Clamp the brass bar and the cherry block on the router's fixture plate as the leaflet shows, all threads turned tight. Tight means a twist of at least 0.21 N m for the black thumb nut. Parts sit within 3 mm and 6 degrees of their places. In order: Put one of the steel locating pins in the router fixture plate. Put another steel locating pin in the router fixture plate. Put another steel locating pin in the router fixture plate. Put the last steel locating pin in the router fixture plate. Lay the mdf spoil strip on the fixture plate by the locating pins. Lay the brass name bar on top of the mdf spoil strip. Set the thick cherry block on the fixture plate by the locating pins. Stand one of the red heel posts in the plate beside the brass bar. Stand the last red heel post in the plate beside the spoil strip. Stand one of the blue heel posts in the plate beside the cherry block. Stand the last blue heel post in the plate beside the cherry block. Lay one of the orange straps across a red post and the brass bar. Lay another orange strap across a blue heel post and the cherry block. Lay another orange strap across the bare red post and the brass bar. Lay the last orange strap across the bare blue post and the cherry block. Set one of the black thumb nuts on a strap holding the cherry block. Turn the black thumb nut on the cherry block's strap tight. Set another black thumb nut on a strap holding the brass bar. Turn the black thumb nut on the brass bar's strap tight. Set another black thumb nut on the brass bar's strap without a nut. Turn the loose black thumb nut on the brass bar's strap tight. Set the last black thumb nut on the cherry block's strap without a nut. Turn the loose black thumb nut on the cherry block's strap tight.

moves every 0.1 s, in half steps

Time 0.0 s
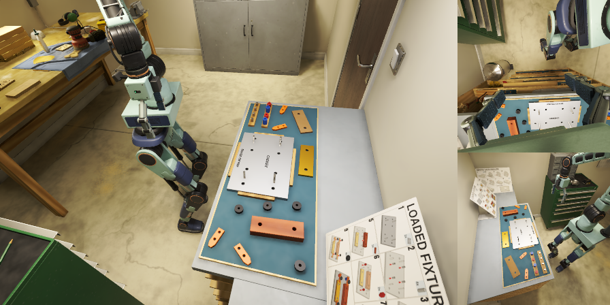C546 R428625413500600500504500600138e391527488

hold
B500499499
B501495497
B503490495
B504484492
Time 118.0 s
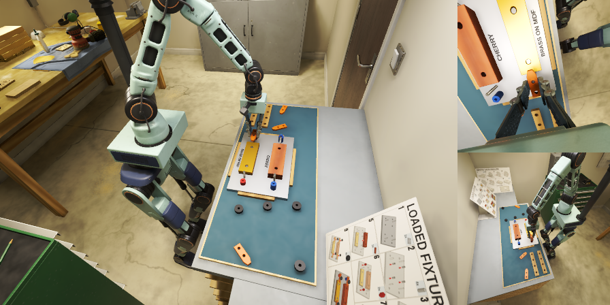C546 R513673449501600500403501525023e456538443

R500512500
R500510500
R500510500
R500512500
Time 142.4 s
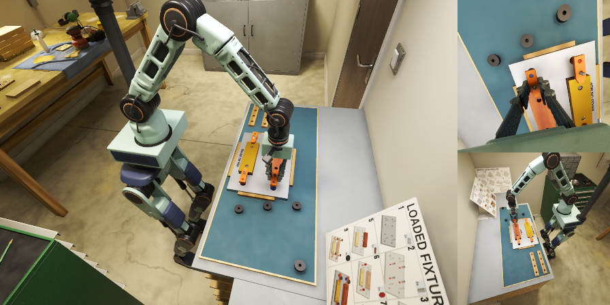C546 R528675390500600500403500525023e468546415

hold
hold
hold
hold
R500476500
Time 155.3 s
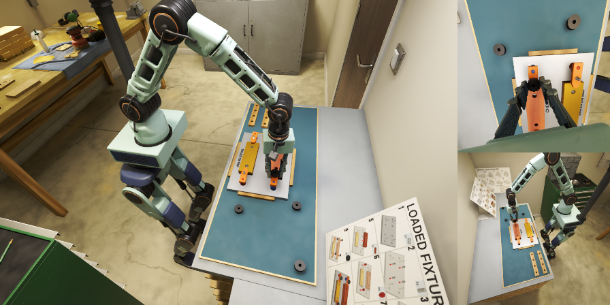C546 R528671391500600500401500515030e464545409

R500500500498616502500
R500500500498616502500
R500500500500618502500
R502500498500614502500
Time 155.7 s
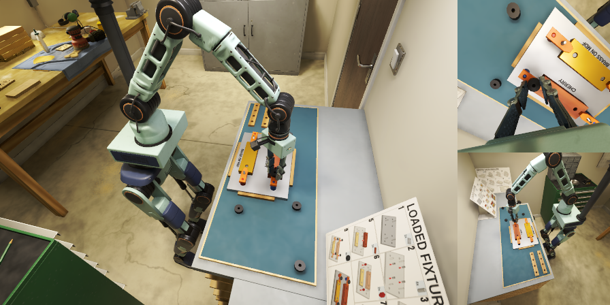C546 R528671391500600500449500586030e466545416

R502500498500616502500
R502500498500616500500
R502500498498616500500e513506538
R502500498498616500500
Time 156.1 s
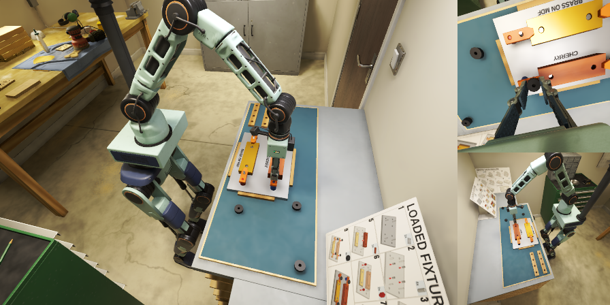C546 R528671391499600501533500594030e469546423

R501500496498618500500
R501500496498616500500
R501500496498616500500
R501500496498616500500
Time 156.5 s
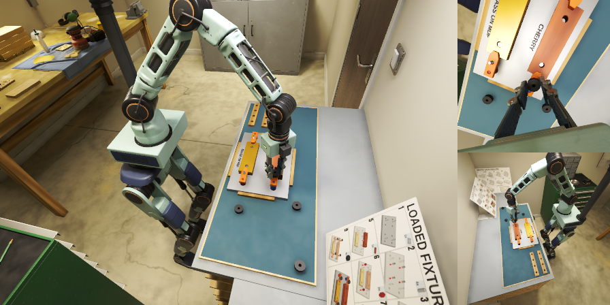C546 R528671391500600501594499534030e472548430

R501500496498618500500
R501500496498616502500
R501500494498618502500e518520544
R501500494498618500500
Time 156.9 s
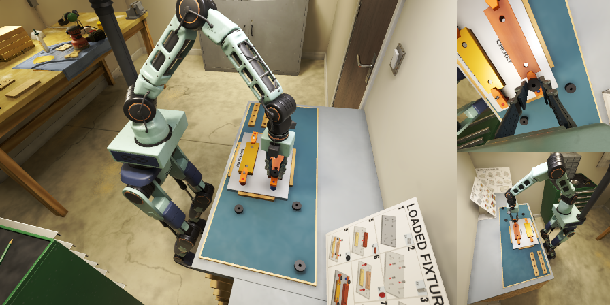C546 R528671392501600502586500448030e474551438

R501498494498616500500
R501498494498610500500
R501498494498568500500
hold
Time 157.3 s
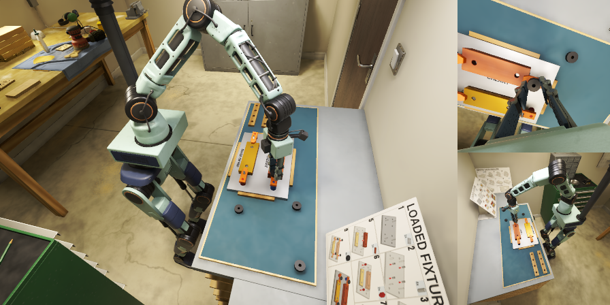C546 R528671392501600501529500404030e477554445

hold
R501498494498500500500
hold
hold
R500500500500500500500
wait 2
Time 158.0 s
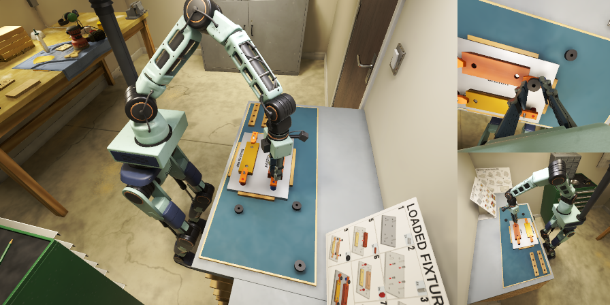C546 R528671392501600501527500404030e477554445

hold
R499500496500496500510
R499498494498488500500
R499498496498450502500
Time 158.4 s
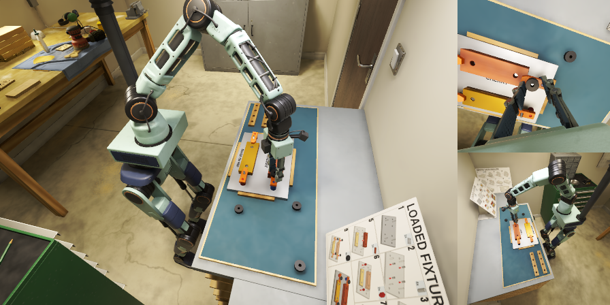C546 R528671391501600500535500406040e477554445

R500500502500410502500
R500502500502388500500
R500500500502384500500
R498500500500382500500
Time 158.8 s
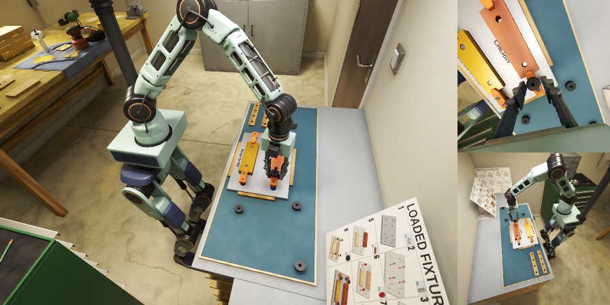C546 R528671391500600501593500463040e474550437

R500500500500386500500
R498500500502382500500
R500500500502382500500e490492469
R500500500500384500500
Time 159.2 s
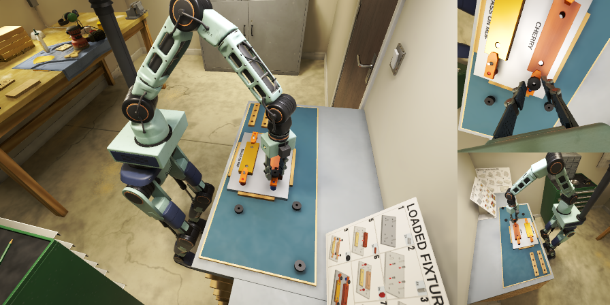C546 R528671391500600501587500549040e471548430

R500500502500382500500
R500500500500382500500
R500500500502384500500
R500500502502382500500
